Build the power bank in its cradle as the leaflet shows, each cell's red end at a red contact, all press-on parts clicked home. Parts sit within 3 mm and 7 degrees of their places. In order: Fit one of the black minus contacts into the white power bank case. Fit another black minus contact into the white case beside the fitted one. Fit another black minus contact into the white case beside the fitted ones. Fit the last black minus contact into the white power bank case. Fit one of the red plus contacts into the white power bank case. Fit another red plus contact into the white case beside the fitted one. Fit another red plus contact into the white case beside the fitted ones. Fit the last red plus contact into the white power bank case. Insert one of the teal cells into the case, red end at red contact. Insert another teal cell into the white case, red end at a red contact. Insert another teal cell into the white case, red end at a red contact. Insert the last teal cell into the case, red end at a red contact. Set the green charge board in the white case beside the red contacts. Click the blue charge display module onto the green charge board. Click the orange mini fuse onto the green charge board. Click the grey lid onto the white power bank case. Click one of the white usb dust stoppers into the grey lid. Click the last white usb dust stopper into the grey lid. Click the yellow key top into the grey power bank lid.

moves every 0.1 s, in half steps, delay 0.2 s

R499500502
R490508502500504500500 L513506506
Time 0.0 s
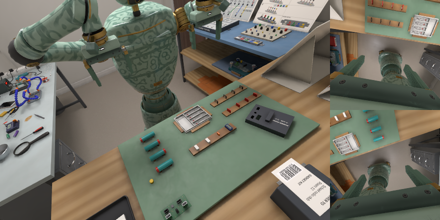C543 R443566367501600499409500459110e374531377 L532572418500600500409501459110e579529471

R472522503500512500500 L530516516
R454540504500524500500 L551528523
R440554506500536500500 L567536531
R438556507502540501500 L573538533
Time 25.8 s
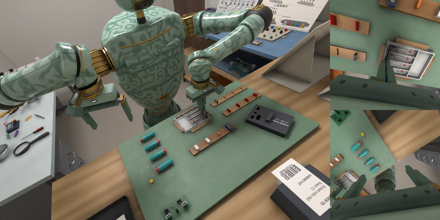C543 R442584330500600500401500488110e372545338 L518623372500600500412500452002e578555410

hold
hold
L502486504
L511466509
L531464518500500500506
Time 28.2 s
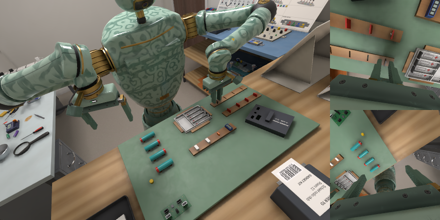C543 R442584330500600500401500488110e372545338 L535623382500600500413500452020e590556428

L499500502
L499500502500500500480
hold
hold
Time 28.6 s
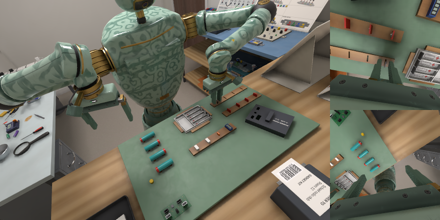C543 R442584330500600500401500488110e372545338 L536624382500600500413500452020e590556428

hold
hold
hold
L498478499
L492458498
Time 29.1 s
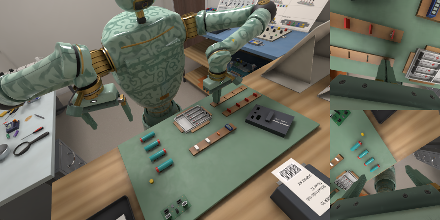C543 R442584330500600500401500488110e372545338 L536623382500600500412500452002e590557428

L467452493
L442458488
L427474484e459480438
L422494483
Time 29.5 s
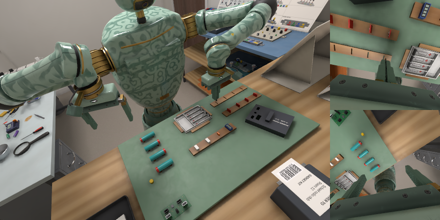C543 R442584330500600500401500488110e372545338 L533617382500600500412500452002e588551426

L439512486
L458522490
L477524496
L493520501
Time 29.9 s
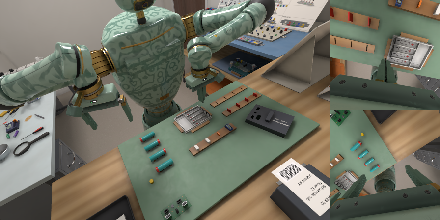C543 R442584330500600500401500488110e372546338 L518615378501600500412501452002e579548413

L499510502
hold
L500500500
hold
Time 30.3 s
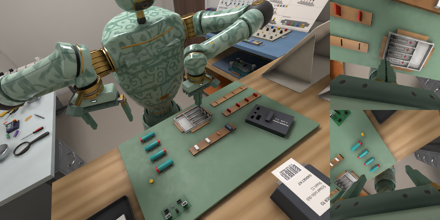C543 R442584330500600500401500488110e372546338 L515619377500600500413500452002e577551411

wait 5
L501500503
hold
L501504503
L500508500
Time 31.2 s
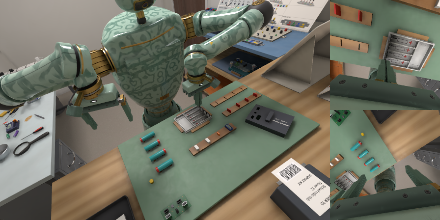C543 R442584330500600500401500488110e372546338 L515619377500600500412500452002e578551411

L500510500
L499508502
L499508502
L500510500
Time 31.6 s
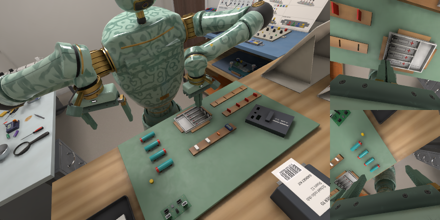C543 R442584330500600500401500488110e372546338 L515621377500600500412500452002e578552410

L500508500
hold
hold
hold
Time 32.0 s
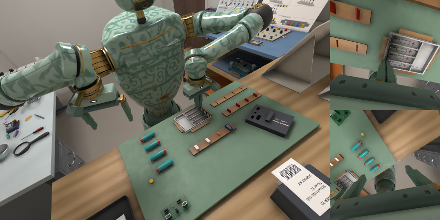C543 R442584330500600500401500488110e372546338 L515623377500600500412500452002e578554410

L499498502500500500512
hold
hold
L500500500
L503488502
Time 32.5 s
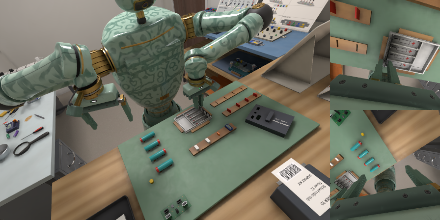C543 R442584330500600500401500488110e372546338 L515623377500600500412500452014e578554410

L508464502
L530456503
L564468509
L590484512500500500503
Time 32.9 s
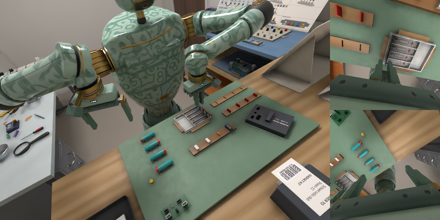C543 R442584330500600500401500488110e372546338 L517618378500600500412500452014e578551411

L602494511
L603498512
L603500512e538524579
L605500513501500498503
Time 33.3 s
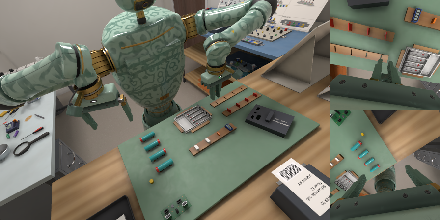C543 R442584330500600500401500488110e372546338 L536615380499600499412499452017e588550426

L605500513
L604500511
L600500511
L588504511
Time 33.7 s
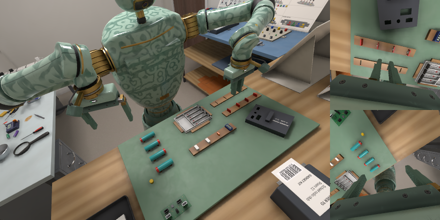C543 R442584330500600500401500488110e372545338 L558615382499600500412500452020e595555442

L571510508
L548514504
L524518502
L506516501
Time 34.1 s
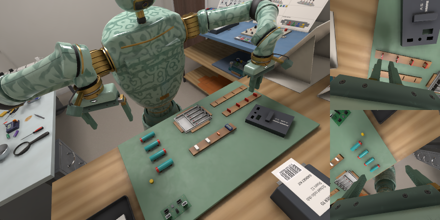C543 R442584330500600500401500488110e372545338 L576616384500600500412500452020e597558452

L499508502
hold
hold
hold
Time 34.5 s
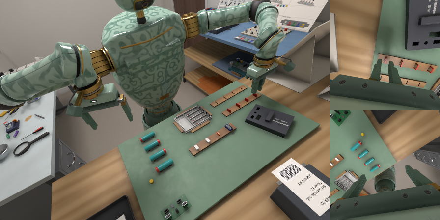C543 R442584330500600500401500488110e372545338 L577619385500600500412500452020e597560453

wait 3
L498510499
L498522499
L500522500500498500500
L500514500
hold
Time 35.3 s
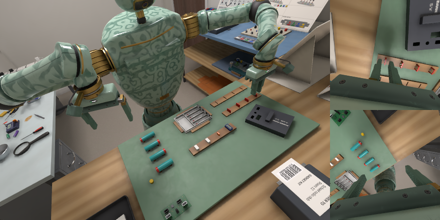C543 R442584330500600500401500488110e372545338 L577622384500600500412500452020e597561453

hold
hold
L500500500500500500480
hold
hold
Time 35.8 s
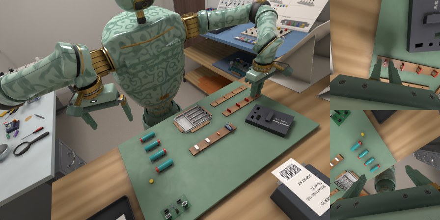C543 R442584330500600500401500488110e372545338 L577624384500600500413500451020e597561453

L499500502
hold
hold
L497476501
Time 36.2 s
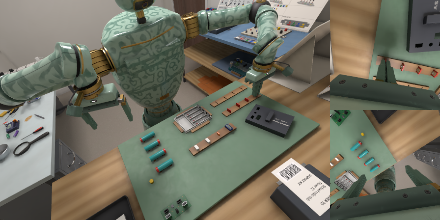C543 R442584330500600500401500488110e372545338 L577624384500600500413500451002e597561453

L492452498
L469440489
L446444478
L426464468
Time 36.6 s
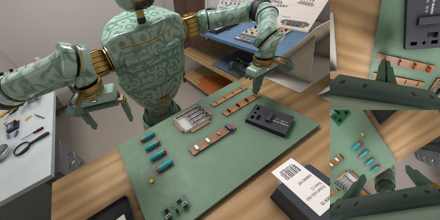C543 R442584330500600500401500488110e372545338 L576617384500600500413500451002e597559453

L413486462
L405498460
L405498460
L405498460
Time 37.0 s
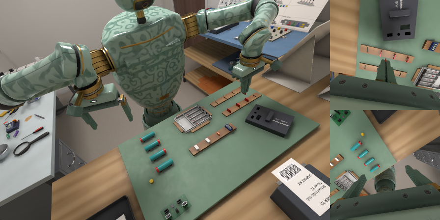C543 R442584330500600500401500488110e372545338 L559611376501600501413501451002e594553441

L407500461
L407500461
L405498460
L405498460
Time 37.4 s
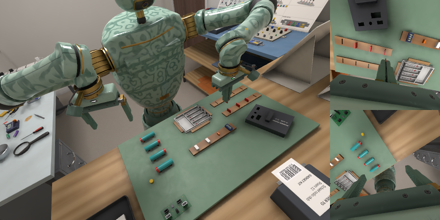C543 R442584330500600500401500488110e372545338 L539611368501600501413501451002e587550424

L405500460
L409502462
L417506464
L437520473
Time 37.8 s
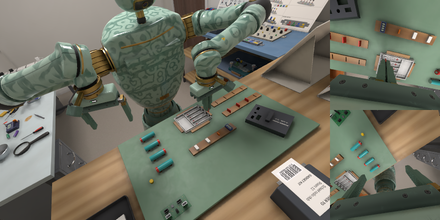C543 R442584330500600500401500488110e372545338 L519611359501600501413501451002e574547408

L460536482
L482536492
L494524499
L502512501
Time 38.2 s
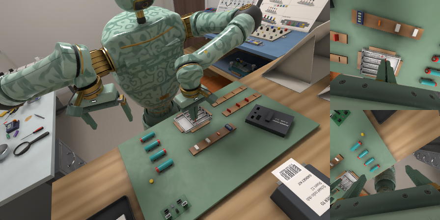C543 R442584330500600500401500488110e372545338 L507616354500600501413501451002e563549398

L502504501
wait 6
L499500502
L499504502e503514499
L499508502e504514500
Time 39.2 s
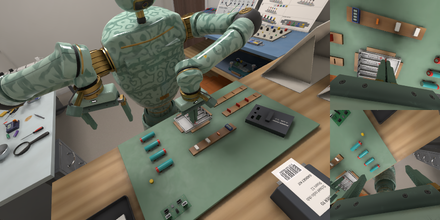C543 R442584330500600500401500488110e372545338 L507619354500600500413500451002e563552397

L501510503
L501508503
L499508502
L500510500
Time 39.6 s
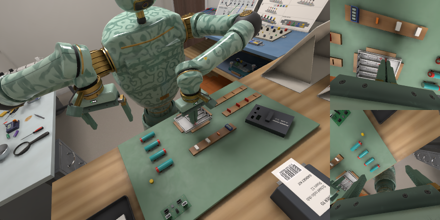C543 R442584330500600500401500488110e372546338 L507620354500600500413500451002e563554397

L500508500
hold
L499500502
hold
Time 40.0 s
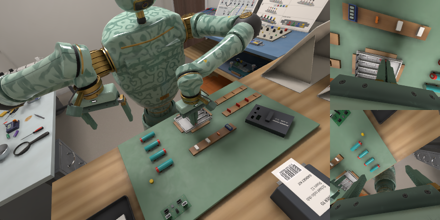C543 R442584330500600500401500488110e372546338 L507622354500600500413500451002e563555397

hold
L499500502500502500512
hold
L500498500
hold
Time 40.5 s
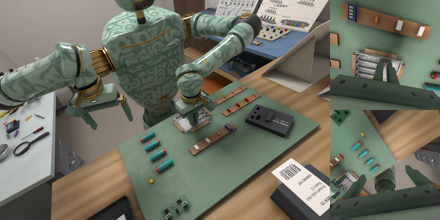C543 R442584330500600500401500488110e372546338 L507623354500600500412500452014e563555397

L502484501
L507462504
L527450513
L559458526
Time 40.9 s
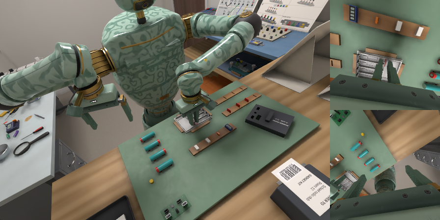C543 R442584330500600500401500488110e372546338 L507620354500600500412500452014e563554397

L585474537500498500503
L597488539
L601496541500500500505
L603500542
